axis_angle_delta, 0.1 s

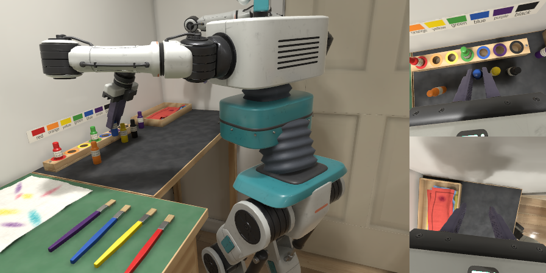R 619 -154 177, 13 -16 -98, -86 -50 -4, 60. L 490 332 93, 38 22 -90, 50 -87 0, 25. Base. Camera -541 647 397, 77 -54 -34, -59 -80 -5

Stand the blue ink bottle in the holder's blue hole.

right position: 0.0 0.0 0.0
left position: 3.8 0.7 0.1; rotation: -0.06 -0.46 0.88 0.2; gripper: 2.2
base: 0.0 0.0 0.0
